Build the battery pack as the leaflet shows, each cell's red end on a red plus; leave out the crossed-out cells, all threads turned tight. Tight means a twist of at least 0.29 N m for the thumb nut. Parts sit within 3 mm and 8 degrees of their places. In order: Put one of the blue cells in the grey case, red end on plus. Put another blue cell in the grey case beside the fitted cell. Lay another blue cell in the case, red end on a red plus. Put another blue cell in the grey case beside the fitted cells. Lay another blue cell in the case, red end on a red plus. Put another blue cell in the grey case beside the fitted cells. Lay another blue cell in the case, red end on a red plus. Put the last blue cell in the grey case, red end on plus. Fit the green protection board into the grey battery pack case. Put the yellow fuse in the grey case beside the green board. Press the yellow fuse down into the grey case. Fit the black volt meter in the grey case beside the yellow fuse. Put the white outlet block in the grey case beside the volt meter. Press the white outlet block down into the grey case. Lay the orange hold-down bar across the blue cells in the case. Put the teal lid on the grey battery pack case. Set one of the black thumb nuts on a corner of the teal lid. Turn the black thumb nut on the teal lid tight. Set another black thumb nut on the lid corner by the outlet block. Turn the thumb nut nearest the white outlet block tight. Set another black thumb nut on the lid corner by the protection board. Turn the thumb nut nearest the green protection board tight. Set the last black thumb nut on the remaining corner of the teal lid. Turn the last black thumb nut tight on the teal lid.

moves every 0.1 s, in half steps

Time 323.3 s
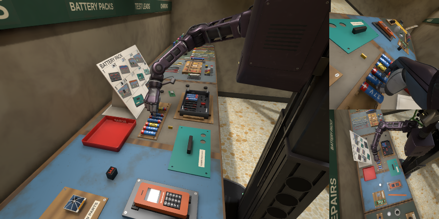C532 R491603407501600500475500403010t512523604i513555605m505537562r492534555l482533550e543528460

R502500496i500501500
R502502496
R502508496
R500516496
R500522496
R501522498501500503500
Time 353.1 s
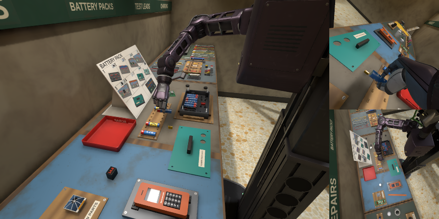C532 R504594401500600503475502403005t513526604i514551605m505537554r492534549l482534544e545518463

R602500580503500497500e595478562
R602500580503500497500e607480559
R601502578503500497500
R595510573505500498500
R580520562r499501499l500501499e603516524
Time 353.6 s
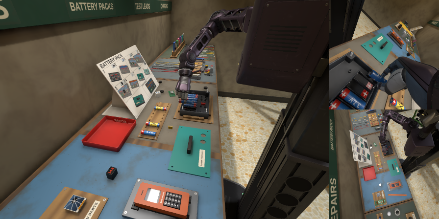C532 R529595422501600506475506403005t513526604i514551605m505538553r492535548l482534544e572514477

R553538539
R527550518
R508536506
R500514500503500499500
hold
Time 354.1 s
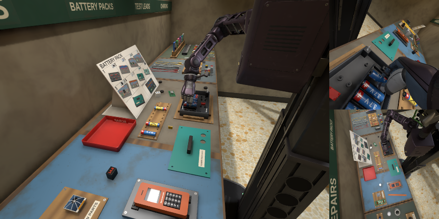C532 R534603426501600507475507403005t513526604i514551605m505538553r491535547l482535543e580519478

hold
R501504498499502497500
R499510497499506497500
R499512497t503516494r500501500
R501510498
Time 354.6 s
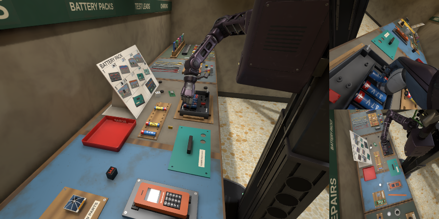C532 R534605426503600506473507404005t513527604i514551605m505538553r491536547l482535543e579520478

R501508498
R501506498
hold
hold
hold
Rt501508498i500492498
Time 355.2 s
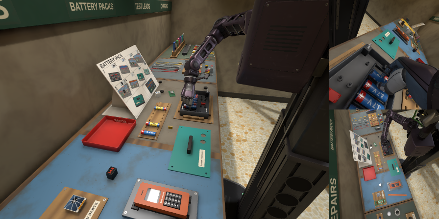C532 R534606426503600506473507404005t514526604i514551605m505538553r491536547l482535543e579521478

R499496497t501500500i500499500
R499490497t500498500i500502500
R501486498
R501480498
R499478497m500500501r500500501l500500501
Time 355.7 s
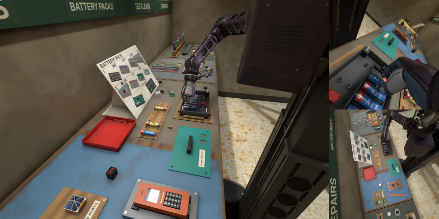C532 R534603426502600506473507404008t514524604i514554605m505538553r491536547l482535543e580520478

R499484497t499499500i499501500m500499504r500498503l500500502
Ri499502500m500499506r500499502l500499502
Rt499498501m500499506r500499505l501498505
Rm500500504l500499503
Rt500504500i500497500m500500504r500499505l501499504
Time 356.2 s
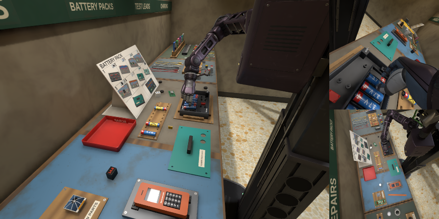C532 R534601426503600506473507404011t513523604i513556605m505536560r491534552l482533547e580519478

R500500500493496501500t500505500
R500500500487494505500t500505500
Rt500504500i500497500
R500500500t500504500i500497500
R501504498t500504500i500497500
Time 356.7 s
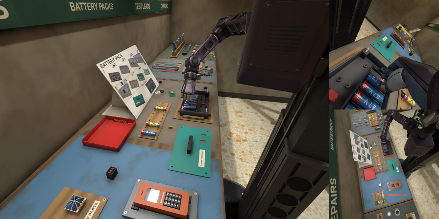C532 R534602426500600501475501403001t513530604i513551605m505536562r492534555l482532550e582520479

R501506498i500496500
R499514497t500501500i499500500
R499520497t500508497i501493497m500500499r500500499
R501524498t499500500i500498500m500501500r500500501
R501524498t500508497i501493498m500500499r500500499
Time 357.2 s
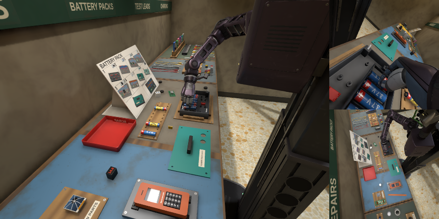C532 R534605426500600500475500403000t513534604i514547604m505537562r492534555l482532550e582522478

R502520496t501505498i501496499m500500498r500500498l500501499
hold
Rm500500498l500501498
hold
R500508500
R499480497t500502500i500499500e503484503
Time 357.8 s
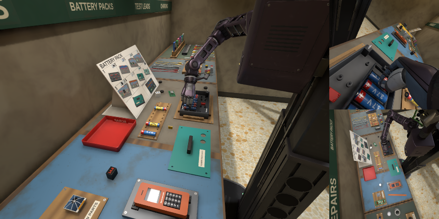C532 R534606426500600501475501403000t513533603i514546604m505537560r492534553l482534548e581523478

R492450492t500495501i499505501m500500502r500500501l500500501e502468505
R464438462t499489501i498510501r500500502
R436448432t500489501l500500501
R415470412m500500501l500500501
R406490406t500497500m500500501r500500501e376500458
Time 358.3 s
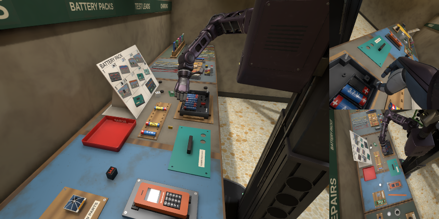C532 R523595414500600501475501403009t513524604i513555605m505537562r492534555l482533549e568518476

R407498404i500501500e379504446
R407500404e385510434
R407500404e398512429
R407500404e408518422
R415508412e422524419
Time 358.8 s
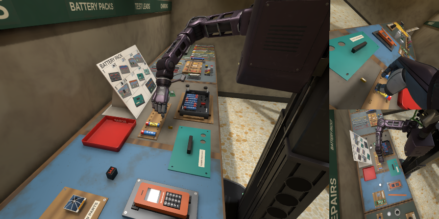C532 R498594390501600501475501403010t513523604i513555605m505537562r492534555l482533549e539521458

R427522424e441532426
R452538450499500502500e462538442
R476550476
R494536495
R500516500
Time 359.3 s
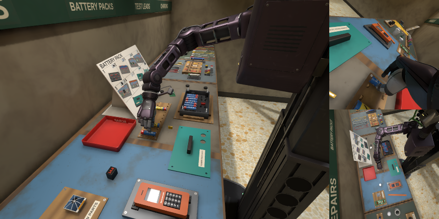C532 R487603379501600500475501403010t513523604i513555605m505537562r492534555l482533549e530529445

hold
hold
R502510496
R502518496
R502524496
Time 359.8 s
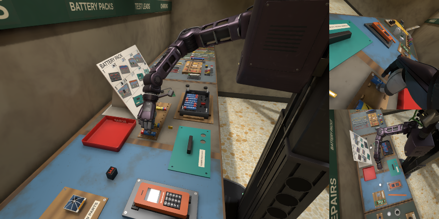C532 R487605379500600500475500403010t513523604i513555605m505537562r492534555l482533549e530531445

R501522498
R501518498
R501514498
hold
hold
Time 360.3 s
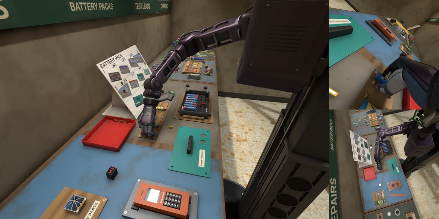C532 R487610379500600500475500403010t513523604i513555605m505537562r492534555l482533549e531534444

hold
Rt500505500i500496500l501499501
hold
Ri500496500
hold
Rt501509497i502490497m500500498r500500498l500500498
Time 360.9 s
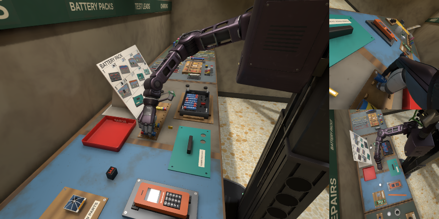C532 R487610379500600500475500403007t513525605i513553606m505537562r492534556l482533550e531534444

Rt502516495i503484494m500500497
R501484498t502517494i503483493r500500497l501500498
R501456498t502518494i503482493m500500497l501500498
R508428506497502501500r500500498e500444529
R523412517i502483494m500500497r500500498l500500498
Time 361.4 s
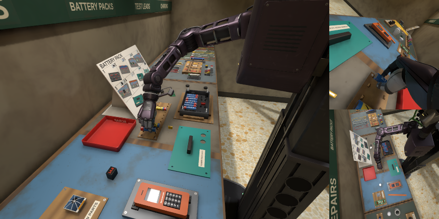C532 R488601379500600500475500403005t513527604i515551605m505537558r492533552l483533547e531528447

R547424536496500500500r500500498l500500498
R572456558495500502500
R589484575493500501500i503483493m500500498r500500498l500500498e585484584
R597498578493500501500e597494578
R597500578493498501500e610500573
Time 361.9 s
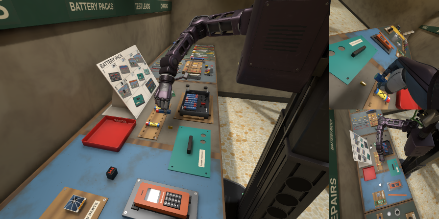C532 R506591394498600495474494403005t513527604i513551605m506537555r492533550l482533544e548519465

R596502575493498501500m500500498r500501498l500501499e617502563
R596502575494500499500
R596504575494500499500
R585514569494500499500
R571532558496498500500
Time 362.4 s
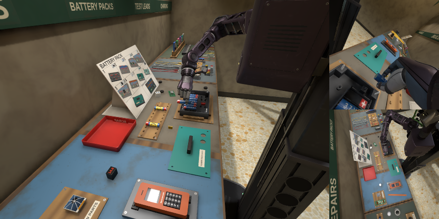C532 R530592414497599488475488404005t513527604i513551605m506537553r492534548l482534543e580520478

R548550539497498501500m500501499r499501499l500501500
R522558519498500499500
R505546504
R499522497
hold
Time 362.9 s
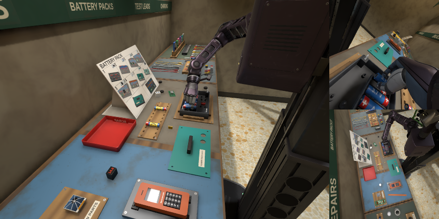C532 R536603419497599486475486404005t513527604i513551605m506538552r491535547l482535543e587526478

R501500498e497496501
Re497496501
hold
hold
R499506497502500505500
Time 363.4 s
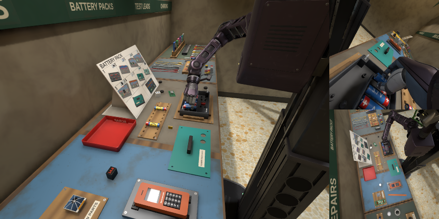C532 R536603419496599487475486404005t513527604i513551605m506538552r491535547l482535543e586525478

R499512497502500510500
R501514498
R501512498
R499508497
R499506497
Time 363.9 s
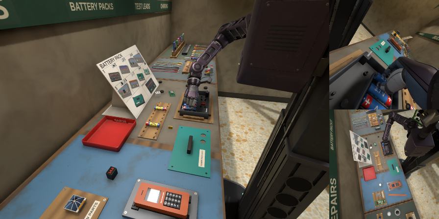C532 R536606419492599487476486404005t513527604i513552605m506538552r491535547l482535543e586527477

R500504500
hold
hold
hold
Rt500508497i501491497r500501500
R501500498t500499500i500499500r500500499
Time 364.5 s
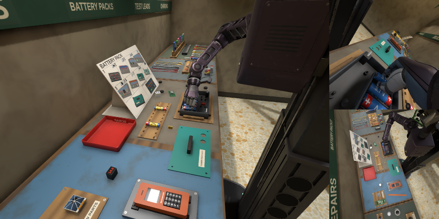C532 R536606419492599488476486404005t513528604i513553605m506538552r491535547l482535543e587527477

R501496498t500498500i500502500r500499500
R501488498t500496500i500503500r500499500
R498480499
R499478497i500501500r500501500
R499484497m500499504r500500502l500500501
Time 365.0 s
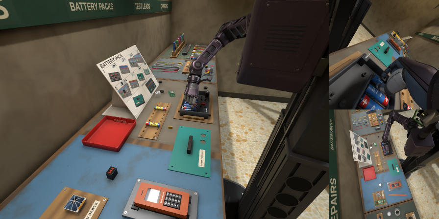C532 R536603419492599487476486404011t513524604i513556606m506538552r491535547l482535543e588526478

Rt500499501m500498506r500500504l500498504
Rm500499507l500499503
Rm500500505
R499500497t500506500i501494500m500501504r500499505l501500504
R491500500500500496500l501499504
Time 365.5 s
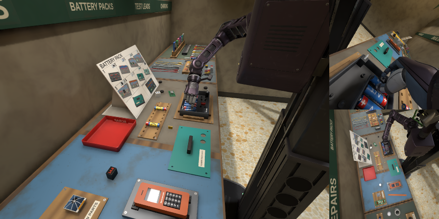C532 R536602419492599487476486404009t513524605i513555606m506536561r491534552l482533547e588525478

R483498503499500493500t499506500i500494500
R484496502499500493500t500502500
Rt501508497i501491497r500500499l500500499
R499502497t500502499i500497499r500501500l500501500
R501506498t501510497i502490497m500500499r500501499l500500499
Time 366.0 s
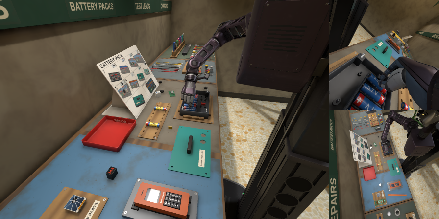C532 R534602420497599487475486404000t513533603i514545604m506537562r492534555l482533550e585526478

R501514498t502518493i503484493m500500497r500500498l501500498
R499520497t503524488i505477487l501500498e492504499
R499524497t499495501i499504501m500500502r500500501l500500501
R500526500i499505502r500500502
R501524498
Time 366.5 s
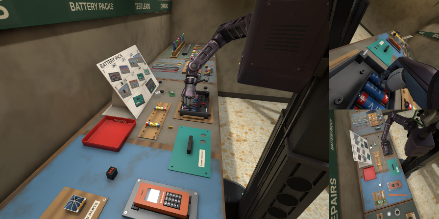C532 R534605420496599486475486404000t513534603i514545604m506537561r492534554l482533549e583527477

Rt501501500i501499500
Rt501506499i501495498m500500498r500500499l501500499
Rm500500497r500500498l501500498
R501508498t500505499i500496499m500500498
R499484497t500501500i500499500m500500501r500500501l500500501
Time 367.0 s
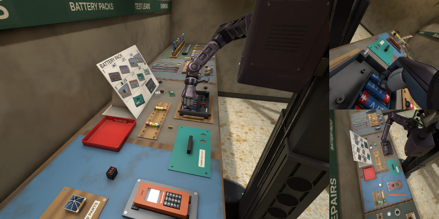C532 R534606420496599487475486404000t512532604i514545605m506537560r492534554l482533548e583527477

R499454497t500498500i500501500m500500502
R499432497t500494500i499507500m500500502
R501432498t500484501i499517501
R501456498i499516501
Rt501489500
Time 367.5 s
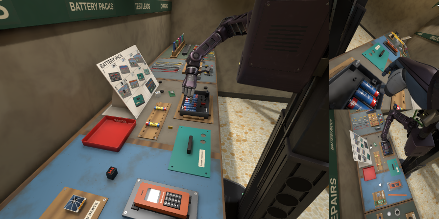C532 R534592420496599487475486404017t512519605i513561606m506537562r492534555l482533550e587521479

hold
Rt500498500
hold
hold
B501497503
B506488513
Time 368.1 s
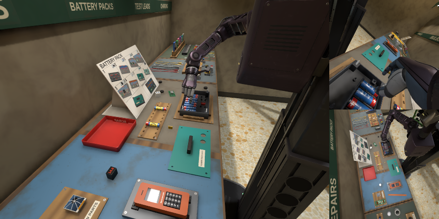C532 R534593420497599487475486404022t512516604i513563606m506537562r492534555l482533550e587521479

B513474527
B520462539
B525454548
B527450552
B526451551
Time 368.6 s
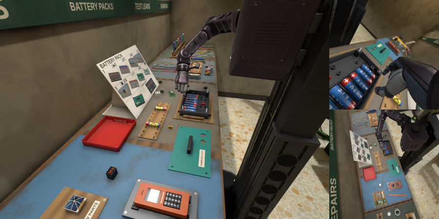C532 R525593434498599486489486402022t512516604i513563606m506537562r492534555l482533550e570521500

B524455546
B519465537
B512477525
B505490511
hold
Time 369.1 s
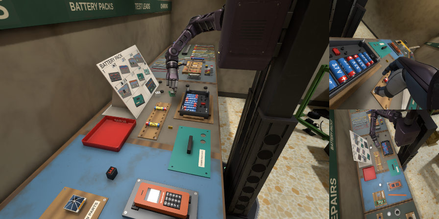C532 R515593445500599486501486401022t512516604i513563606m506537562r492534555l482533550e552521515

hold
hold
hold
hold
hold
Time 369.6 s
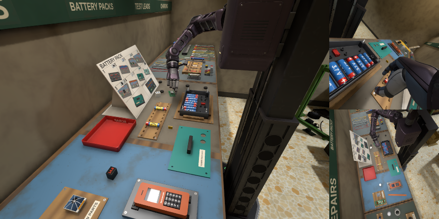C532 R516593444500599486501486401022t512516604i513563606m506537562r492534555l482533550e553521515

hold
R497494521503498499500
R496490549506496501500
R494490574508494501500
R491496588509492500500
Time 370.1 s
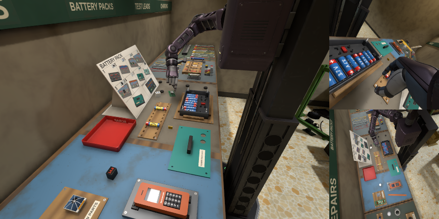C532 R515591453500599490503490401022t512516604i513563606m506537562r492534555l482533550e558519516

R491502594511490500500
R491510594511490500500
R492528577511492500500e502498501
R494546554509492500500
R497554527508494501500
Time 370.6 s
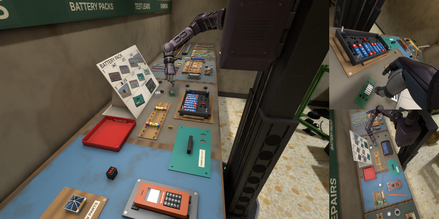C532 R513597475500600497511497401022t512516604i513563606m506537562r492534555l482533550e560519517

R500550509506496501500
R502530501
hold
hold
hold
hold
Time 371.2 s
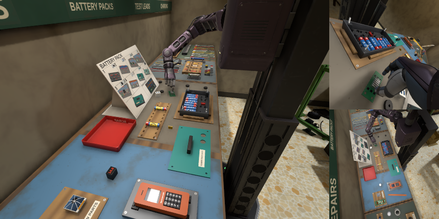C532 R513603477500600500513500401022t512516604i513563606m506537562r492534555l482533550e558521516

R499510497
R497522497
R497528497
R499526497
R501522498
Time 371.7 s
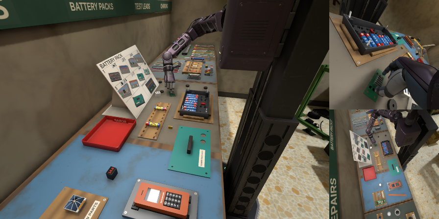C532 R513608476500600500513500401022t512516604i513563606m506537562r492534555l482533550e556524515

R503516499
R501508498
hold
hold
Rt500506500i500494500
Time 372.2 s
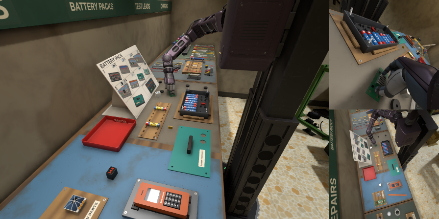C532 R513611476500600500513500401021t512516604i513563606m506537562r492534555l482533550e555525515

hold
Rt500505500i500494500
Rt500502499i500496499
Rt501508498i501492498m500500499r500500499l500500499
Rt501513497i502488496m500500497r500500497l500500498
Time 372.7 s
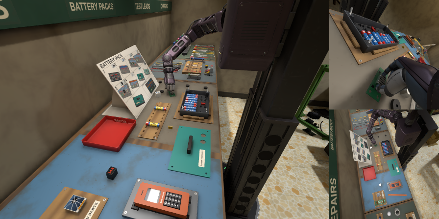C532 R513611476500600500513500401013t513520604i513556605m506537562r492534555l482533550e555525515

R501494498t501514497i502487496l501500498
R501464498i502487496m500500497l501501498
R501432498t501514496i502486496m500500497r500500498l501501498e518462513
R501414498r500500498
R501418498m500500497r500500498l500500498
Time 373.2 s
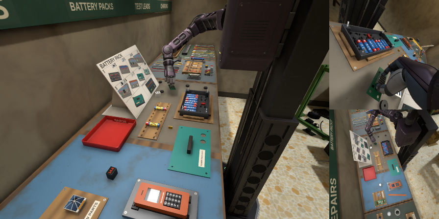C532 R513597476500600500513500401011t513522604i513555605m506537557r492534551l483534546e559519517

R501448498
R499480497m500500498r500500498l500500498
Rm500500498r500500498
hold
hold
hold
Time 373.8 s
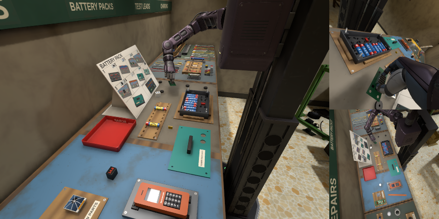C532 R513593476500600500513500401011t513522604i513555605m506537554r492534549l482534544e561517518

Rm500501499r500501499l500501499 B500503500
B500512500
B499525500
B499539500
R500496489502500501500t502513497r499501499 B499549500
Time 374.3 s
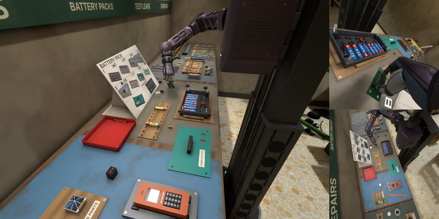C532 R510593465500600500513500401012t513522604i513555605m506538553r492535548l482535543e559517508

B499558499
B499563499
B499565499
R500500500 B499564500
B499560500
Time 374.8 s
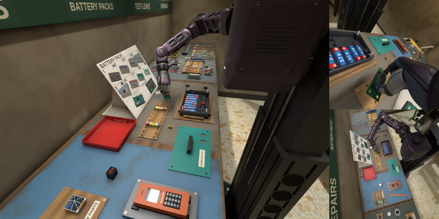C532 R503593432500600500512500401012t513522604i514555605m506538553r491535547l482535543e553517477

B499554500
B499544500
B499532500
B499520500
hold
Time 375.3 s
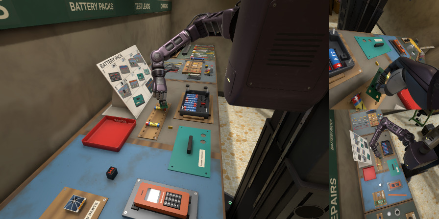C532 R500593414500600500512501401012t513522604i514555605m506538553r491535547l482535543e548517456

hold
hold
hold
hold
R527492499500506500500
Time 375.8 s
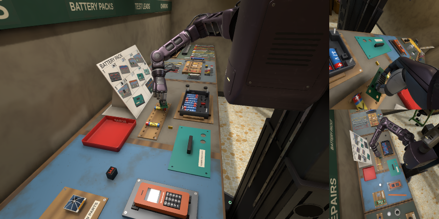C532 R500593415500600500512500401012t513522604i514555605m506538553r491535547l482535543e548517456

R558488508500512500500
R588492515500516500500
R605496516500518500500
R614498515500520500500
R617498517500522500500
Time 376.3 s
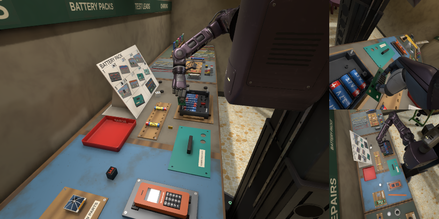C532 R525591419499600500496500400012t513522604i514555605m506538553r491535547l482535543e573513457

R615500516501522498500
R613504517501522498500e617472464
R595522514501520498500e587484466
R574540511498518499500e549490478
R543552506498514499500e505498498
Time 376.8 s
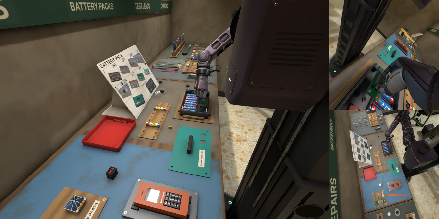C532 R550597423500600500478500402012t513522604i514555605m506538553r491535547l482535543e598507449

R516552503501508498500
R502534501501504498500
hold
hold
R499498497
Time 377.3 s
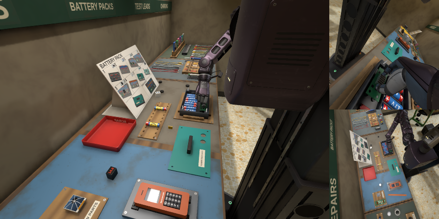C532 R551603423500600500475500403012t513522604i514555605m506538553r491535547l482535543e595508451

hold
Rt502515496i501487496r500501500
R496500498
R496500500
hold
